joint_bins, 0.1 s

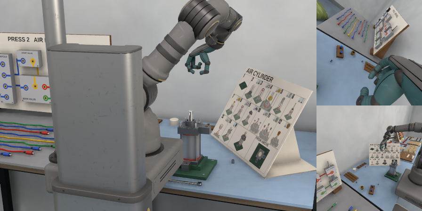R joints 86 39 81 97 -2 73 -77, 424 -72 1082, -8 3 -100, 34 94 0, 12, tips 14 22 91, 15 57 92, 5 36 63. Torso joints 582. Base. Camera -1058 -487 1414, 90 34 -27, 35 -94 -2

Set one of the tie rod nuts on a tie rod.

105 131 113 114 126 117 151 38 128 128 128 128 128 128 128 128 128 128 128 128 128
